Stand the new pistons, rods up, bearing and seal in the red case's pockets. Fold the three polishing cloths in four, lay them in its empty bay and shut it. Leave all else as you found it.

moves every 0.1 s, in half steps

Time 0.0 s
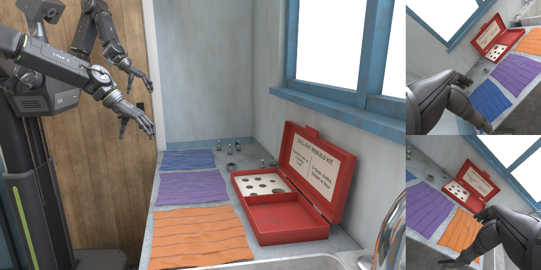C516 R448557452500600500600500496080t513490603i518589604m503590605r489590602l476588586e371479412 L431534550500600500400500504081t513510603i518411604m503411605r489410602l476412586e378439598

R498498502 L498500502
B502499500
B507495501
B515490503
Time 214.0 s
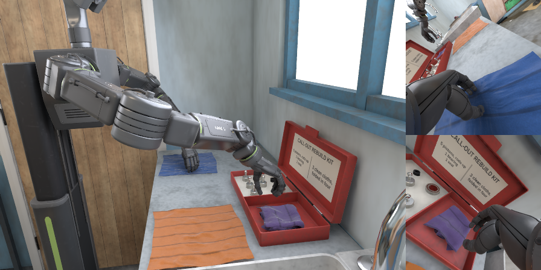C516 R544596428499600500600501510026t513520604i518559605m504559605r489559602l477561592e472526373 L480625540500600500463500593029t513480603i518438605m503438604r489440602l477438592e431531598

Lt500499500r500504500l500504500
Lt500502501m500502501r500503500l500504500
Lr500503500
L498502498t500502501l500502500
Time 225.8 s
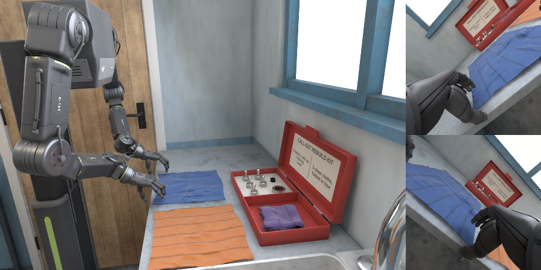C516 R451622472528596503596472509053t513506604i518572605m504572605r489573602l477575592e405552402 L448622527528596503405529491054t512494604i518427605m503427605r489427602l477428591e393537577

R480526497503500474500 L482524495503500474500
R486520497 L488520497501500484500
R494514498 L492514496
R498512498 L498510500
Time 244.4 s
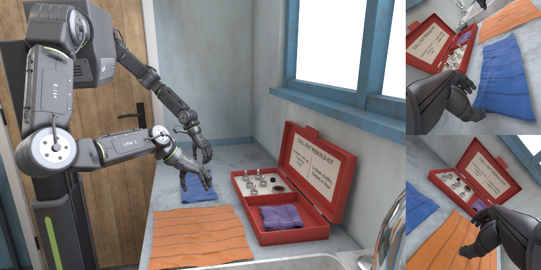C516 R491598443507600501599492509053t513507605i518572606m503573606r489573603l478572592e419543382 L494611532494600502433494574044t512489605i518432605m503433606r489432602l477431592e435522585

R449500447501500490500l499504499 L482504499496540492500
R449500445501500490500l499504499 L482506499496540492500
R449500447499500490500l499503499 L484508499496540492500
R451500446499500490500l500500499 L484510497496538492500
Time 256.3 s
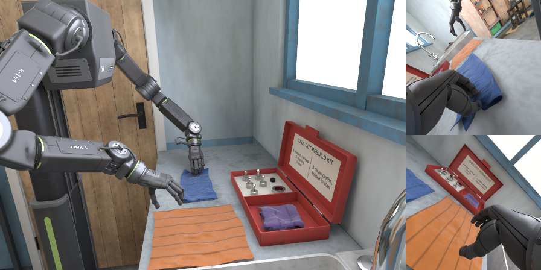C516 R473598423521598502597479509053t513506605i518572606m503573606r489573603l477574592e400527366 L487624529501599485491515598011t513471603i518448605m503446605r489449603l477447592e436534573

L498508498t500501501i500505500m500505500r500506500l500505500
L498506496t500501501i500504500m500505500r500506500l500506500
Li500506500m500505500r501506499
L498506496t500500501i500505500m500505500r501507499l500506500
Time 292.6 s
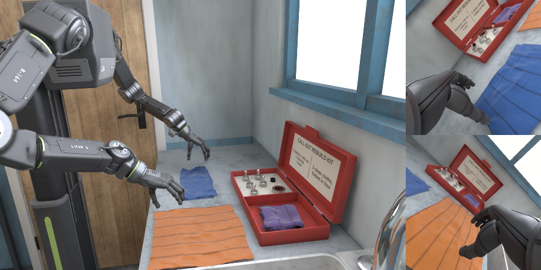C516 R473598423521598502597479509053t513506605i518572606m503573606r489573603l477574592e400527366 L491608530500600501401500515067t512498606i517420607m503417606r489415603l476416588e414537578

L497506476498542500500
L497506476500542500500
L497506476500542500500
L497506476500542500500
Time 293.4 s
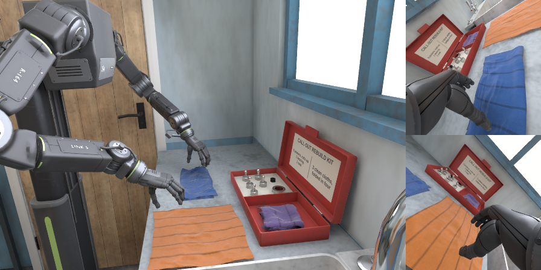C516 R473598423521598502597479509053t513506605i518572606m503573606r489573603l477574592e400527366 L490610521500600500423500563078t512506605i518416606m503416606r489415603l476416588e426530582

L497506476500542500500
L497506476500542500500
L497508476498542500500e572464496
L497506476498542500500e576462490
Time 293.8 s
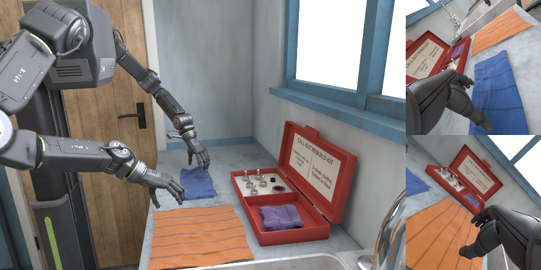C516 R473598423521598502597479509053t513506605i518572606m503573606r489573603l477574592e400527366 L490612517500600500441500581078t512506605i518416606m503416606r489415603l476416588e436526582

L499506478500542500500
L499506480500542500500
L499508478500540500500
L497510482500536500500
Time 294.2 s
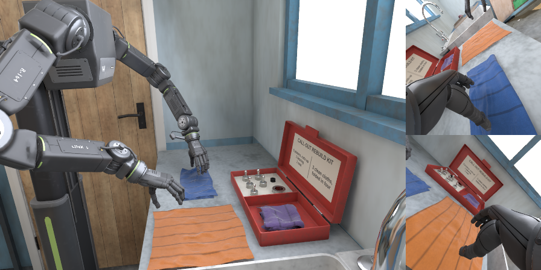C516 R473598423521598502597479509053t513506605i518572606m503573606r489573603l477574592e400527366 L490613513500600500462500593078t512506605i518416606m503416606r489415603l476416588e448520579

L497514482500532500500
L495518482500528500500
L495524482500524500500
L495526482500524500500
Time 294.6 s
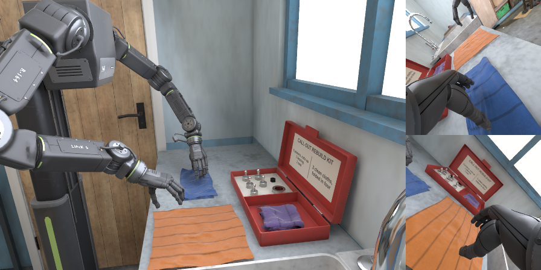C516 R473598423521598502597479509053t513506605i518572606m503573606r489573603l477574592e400527366 L490617510500600500478500597078t512506605i518416606m503416606r489415603l476416588e450522574

L495528484500522500500
L495526486500520500500
L495522490500516500500
L496518494
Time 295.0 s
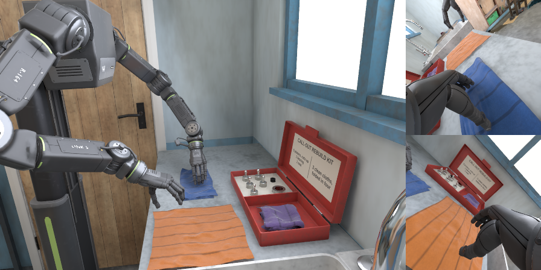C516 R473598423521598502597479509053t513506605i518572606m503573606r489573603l477574592e400527366 L489621508500600500489500599078t512506605i518416606m503416606r489415603l476416588e450527570

L498514496
L498512500
L498510500
L498510500
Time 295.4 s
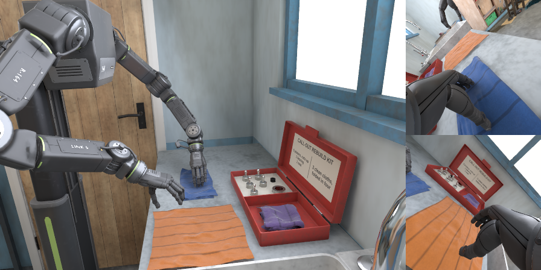C516 R473598423521598502597479509053t513506605i518572606m503573606r489573603l477574592e400527366 L489624508500600500490500599078t512506605i518416606m503416606r489415603l476416588e449529568

L498508500
L498506500
hold
Lt500495501i500501500m500502500r500504500l500502501
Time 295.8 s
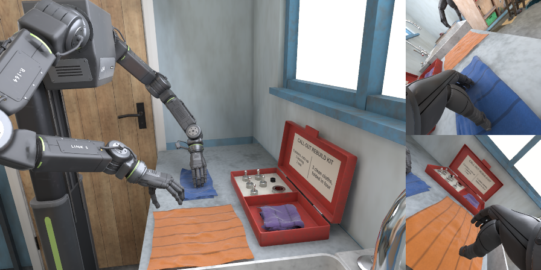C516 R473598423521598502597479509053t513506605i518572606m503573606r489573603l477574592e400527366 L489624508500600499490501599078t512506604i518416606m503416605r489415603l476416588e449530567

Lt500486502i499506501m500504500r500505500l500504502
Lt501477502i499511502m500507500
Lt501482502i500508501r500503500l500503501
Lt501492500i500503500m500503500r500503500l500503501
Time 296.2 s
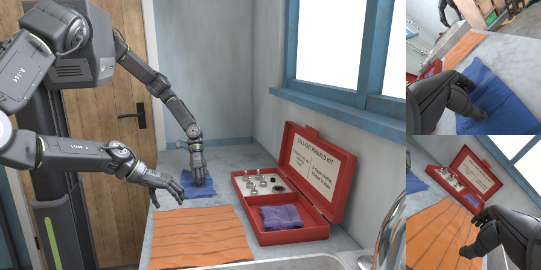C516 R473598423521598502597479509053t513506605i518572606m503573606r489573603l477574592e400527366 L489624508500600500490500599056t512492607i517424607m503422605r489421602l476420590e449530567

Lt501500499i500499499r500503500
Lt501503499i500498499m500499500r500503500l500502501
L496504504498498500500t501505499i500498499r500503500
L495504512498494500500m501500500r500503500l501503501
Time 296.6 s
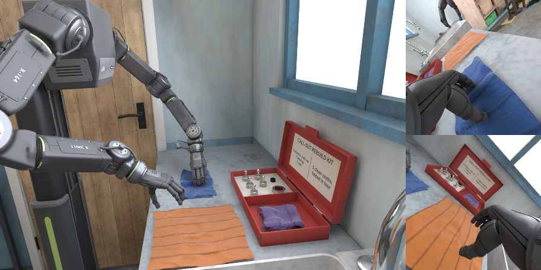C516 R473598423521598502597479509053t513506605i518572606m503573606r489573603l477574592e400527366 L489624508500600500489500599060t512495606i517422606m503422605r489424602l476423591e449530567

L493504520498488500500m500501500e491496517
L489504529500482500500t500504499m500501500r500502500
L490504533500480500500
L490504535500478500500l500501500
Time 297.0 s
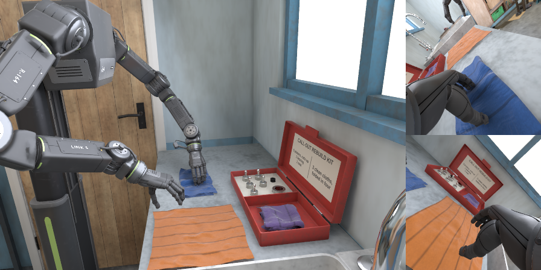C516 R473598423521598502597479509053t513506605i518572606m503573606r489573603l477574592e400527366 L488624512500600500480500598065t512498605i517421606m503421605r489427602l477425591e448529570

L490504535500478500500m500502500r500501500
L488504535500478500500
L488504535500478500500
L490504533500478500500
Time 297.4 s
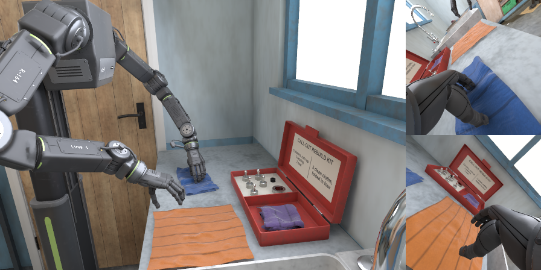C516 R473598423521598502597479509053t513506605i518572606m503573606r489573603l477574592e400527366 L487624517500600499467501595065t512499605i517421606m503421605r489427602l477426591e445527574

L490504535500478500500
L490504533500478500500m500502501
L488504535500478500500l500501500
L488506535500478500500
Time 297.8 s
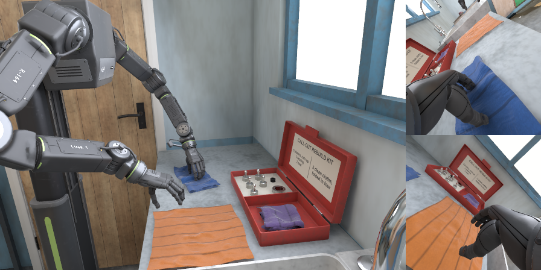C516 R473598423521598502597479509053t513506605i518572606m503573606r489573603l477574592e400527366 L486624522500600499456501590065t512498605i517421606m504421605r489427602l477426591e443526578

L488506533500478500500m500503500
L490506531500480500500
L491506526500484500500
Li500501500r500501500
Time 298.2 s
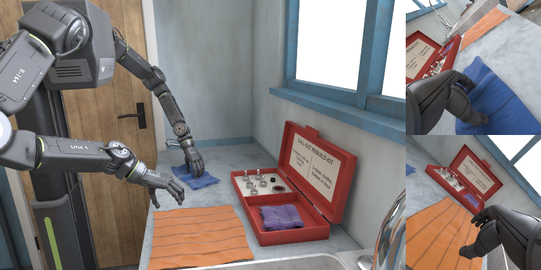C516 R473598423521598502597479509053t513506605i518572606m503573606r489573603l477574592e400527366 L485624527501600499446501584063t512498605i517421606m504422605r489427602l477427591e442523580

Lt501501500
hold
Li500501500m500502501r500501500
Ll500501500
Lm500503500
Li500501500
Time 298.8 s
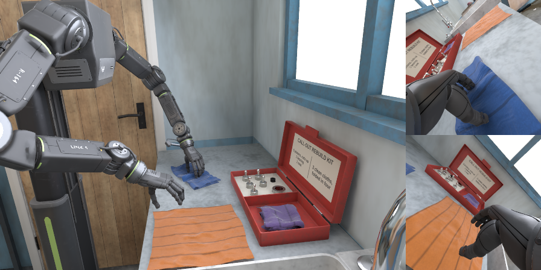C516 R473598423521598502597479509053t513506605i518572606m503573606r489573603l477574592e400527366 L485624528501600499446501584062t513497604i517422606m504423605r489429602l477428591e442523581

hold
Lt500501500i500501500r500501500
hold
L490506503498494500500
L489504511500486502500i500502500m500502501l500501500
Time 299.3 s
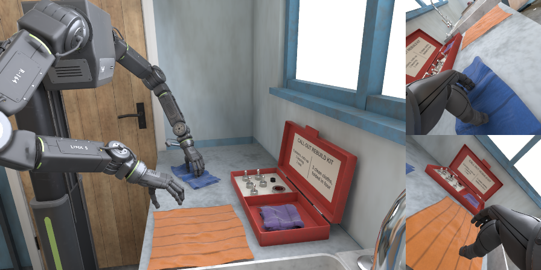C516 R473598423521598502597479509053t513506605i518572606m503573606r489573603l477574592e400527366 L485624528501600499445501583061t513496604i517423605m504423605r489429602l477428591e443522581

L487504521500480502500t500501500r500501500e542466496
L485502529502476502500m500503500e530468500
L486502533500470500500e512480503
L486502535500464500500e506486506
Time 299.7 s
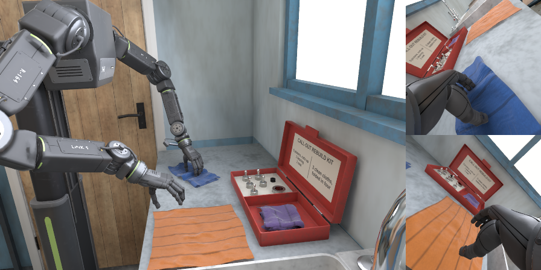C516 R473598423521598502597479509053t513506605i518572606m503573606r489573603l477574592e400527366 L484624530500600499436500577060t512496604i517424605m504424605r490430602l477429591e449517581

L488502537500460500500e496492508
L488502535500460502500i500501500r500501500l500501500e489496511
L488502535502460502500t501500500e487498511
L488502535502458500500e481502513
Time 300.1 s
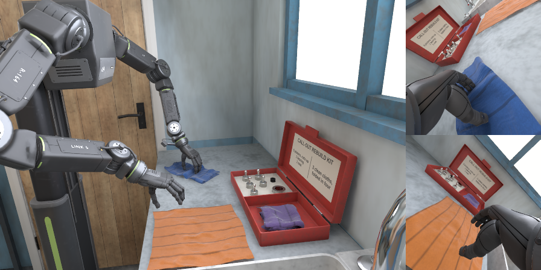C516 R473598423521598502597479509053t513506605i518572606m503573606r489573603l477574592e400527366 L482624537500600499419500559059t513496604i517425605m504426605r490431603l477430591e448515582

L488502535502458500500e475506515
L490502537500458500500m499501501
L490502537500458500500t499500500i500501500
L490502535500458500500
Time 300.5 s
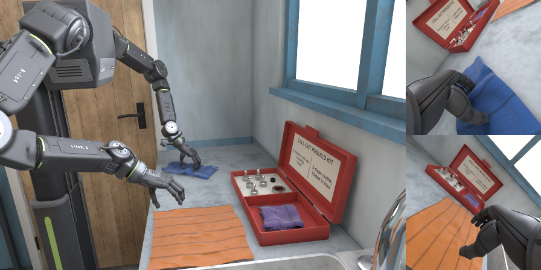C516 R473598423521598502597479509053t513506605i518572606m503573606r489573603l477574592e400527366 L481624542500600499407500538058t513496604i518425605m504426605r490431603l477430591e444516585

L488504535500458500500m500502500
L488504535500458500500r500501500
L488502535500460502500
L490502535500458502500
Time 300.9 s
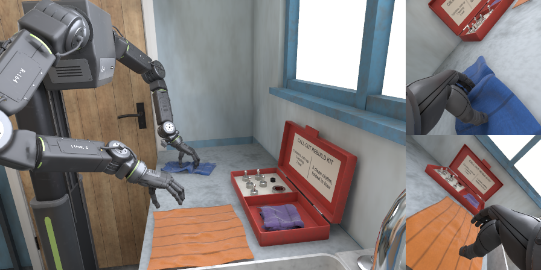C516 R473598423521598502597479509053t513506605i518572606m503573606r489573603l477574592e400527366 L479624548500600499401500514057t513496604i518426605m504427605r490432603l477430591e441516586

L490502535500458500500t500499500l500501500
L490502535502460500500
L491498526502468500500
L493492518500478500500i500501500
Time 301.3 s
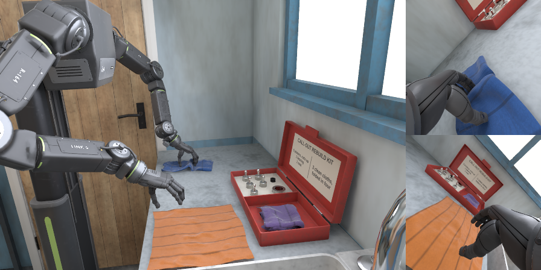C516 R473598423521598502597479509053t513506605i518572606m503573606r489573603l477574592e400527366 L478624553500600500400500492056t513495604i518426605m504427605r490432603l477431591e439517587

L495486510500488500500r500501500
L496480504t500501500i500499500m500498500r500493500l500498501
L496478500t500506500i500494500m500492500r500487500l500490499
L496476500t500505500i500496500m500498500r500494499l500493499
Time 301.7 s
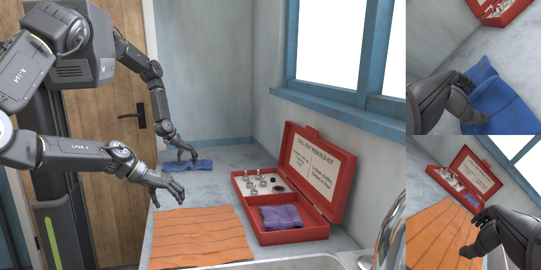C516 R473598423521598502597479509053t513506605i518572606m503573606r489573603l477574592e400527366 L478622555500600500401500487057t513496604i518425605m504426605r490428603l477429592e438515589

L490476499500500498500t500501500i500501500m500499500r500499499
L484476499500502496500t500498500m500502500
L474476497500502494500i500502500
L468474496502502492500
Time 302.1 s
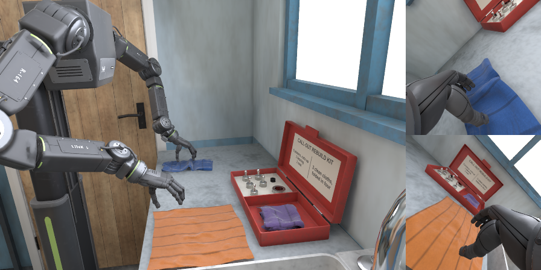C516 R473598423521598502597479509053t513506605i518572606m503573606r489573603l477574592e400527366 L476618554502600500401502487061t513498605i518425605m504424605r490424602l477425592e436512591

L462474496501504490500e461496518
L462474496501504488500
L466476496501504490500
L472480497502502492500
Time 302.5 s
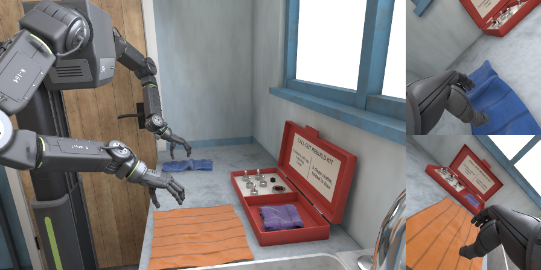C516 R473598423521598502597479509053t513506605i518572606m503573606r489573603l477574592e400527366 L471614554507600501401507489060t513498605i518425605m504424605r490424602l477425592e430511594

L480488497500502494500
hold
hold
hold
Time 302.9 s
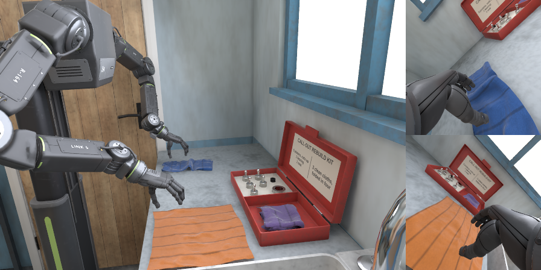C516 R473598423521598502597479509053t513506605i518572606m503573606r489573603l477574592e400527366 L468612554511599500401511490060t513498605i518425605m504424605r490424602l477425592e428511595

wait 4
L500498494498500498500
L501496482492502496500
L502492466484506493500
L503488450476510491500
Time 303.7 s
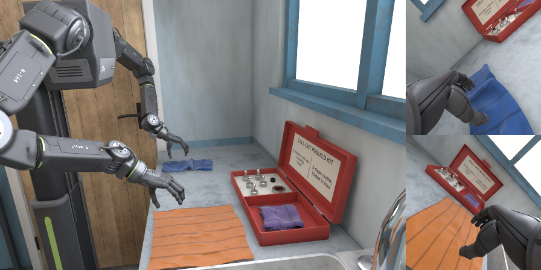C516 R473598423521598502597479509053t513506605i518572606m503573606r489573603l477574592e400527366 L468611551512599496401512491060t513498605i518425605m504424605r490424602l477425592e428511595

L501484436467514490500
L496480420459518488500e482512499
L487476409453524488500e476516497
L477472399450528493500e472518497
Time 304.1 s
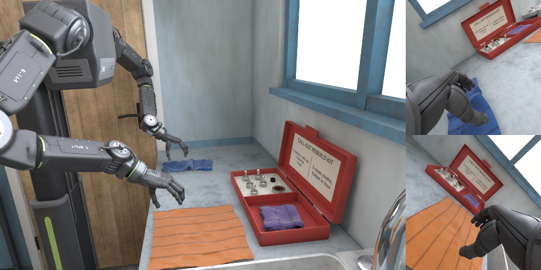C516 R473598423521598502597479509053t513506605i518572606m503573606r489573603l477574592e400527366 L468608538517595474401517497060t513498605i518425605m504424605r490424602l477425592e425513595

L462470394446534497500e472516497
L446468395446538503500e470518498
L429472400450542511500e468516498
L413478410459546518500e466516498
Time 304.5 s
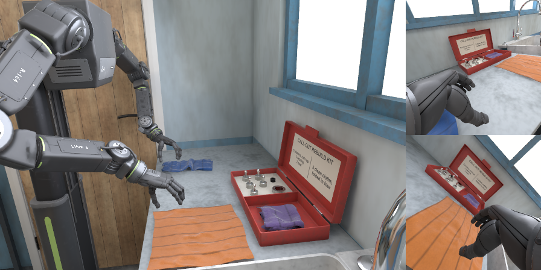C516 R473598423521598502597479509053t513506605i518572606m503573606r489573603l477574592e400527366 L460603519507582444402517513060t513498605i518425605m504425605r490424602l477425592e420516594

L400488425471548524500e464516496
L393502444483546527500e462516496
L390518466498542530500e460514496
L395532489512536531500e460512496
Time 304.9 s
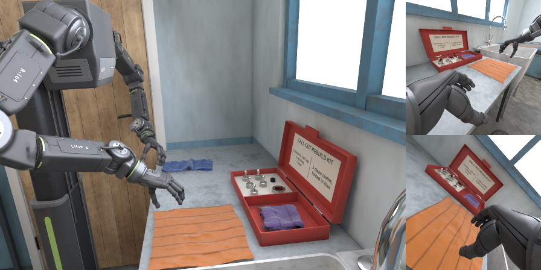C516 R473598423521598502597479509053t513506605i518572606m503573606r489573603l477574592e400527366 L442602508479573435407506537060t513498605i518425605m504425605r490424602l477425592e414519594

L409546513528528529500e458510496
L426556536539518524500e458506496
L447562555551506517500e458506496
L472560572556494507500e458502498
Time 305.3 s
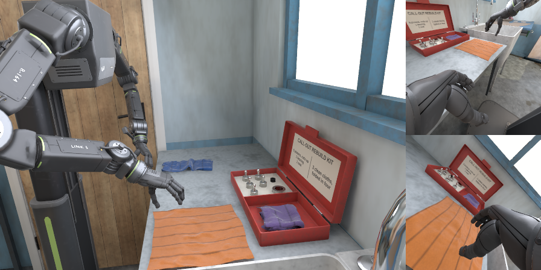C516 R473598423521598502597479509053t513506605i518572606m503573606r489573603l477574592e400527366 L427611513460579454414484548060t513498605i518425605m504425605r490424602l477425592e407520593

L496554584560484495500e458500498
L517542591557474485500e458498498
L533528594555468475500e460496498
L547512592548464465500e462496498
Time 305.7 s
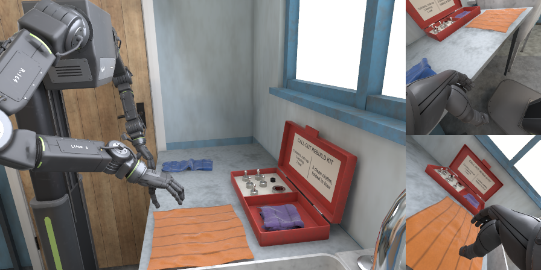C516 R473598423521598502597479509053t513506605i518572606m503573606r489573603l477574592e400527366 L429620529469593479408475529060t513498605i518425605m504425605r490424602l477425592e400520593

L555496585540464460500e464496498
L558480575532464454500e468496498
L557470565526466453500e470494498
L555462555519472451500
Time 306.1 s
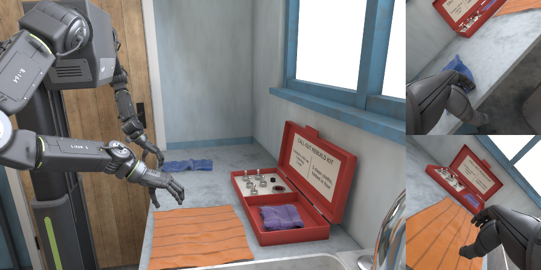C516 R473598423521598502597479509053t513506605i518572606m503573606r489573603l477574592e400527366 L439618543495600495400496505060t513498605i518425605m504425605r490424602l477425592e394519593

L548458544514476455500
L540460534508482460500
L531464524504486466500
L523470517503490474500
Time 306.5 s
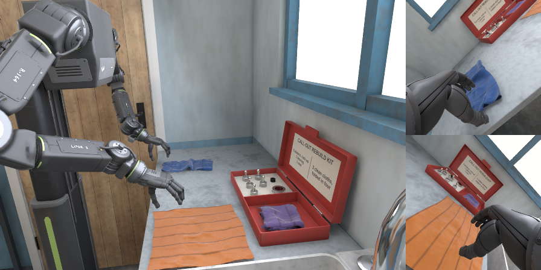C516 R473598423521598502597479509053t513506605i518572606m503573606r489573603l477574592e400527366 L447611550520598502402520493060t513498605i518425605m504425605r490424602l477425592e391518593

L515480509501494482500
hold
L502496502
hold
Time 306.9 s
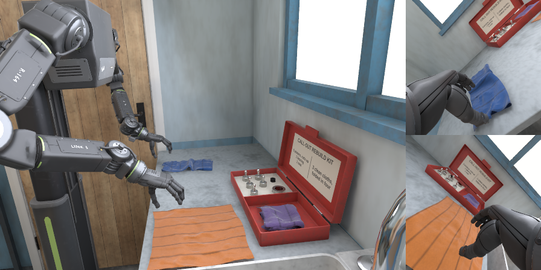C516 R473598423521598502597479509053t513506605i518572606m503573606r489573603l477574592e400527366 L450608551527596503404528491060t513498605i518425605m504425605r490424602l477425592e390518593

hold
hold
L496510498500500498500t500504500i500495500m500495500r500495500l499494498
L494520498500500496500t500510500i500489500m500489500r500489500l500491496
L490530499500500494500i500491500l500493497
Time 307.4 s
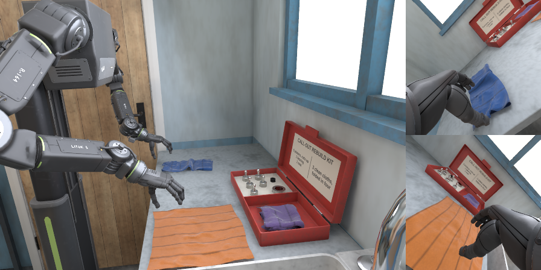C516 R473598423521598502597479509053t513506605i518572606m503573606r489573603l477574592e400527366 L449610551528596503405529491071t513502605i518418606m504419605r490419602l477420590e389519592

L490534499502500494500i500495499l500494497
L490536499502500494500l499496498
L490536499502500494500t500501500
L492536498502500494500
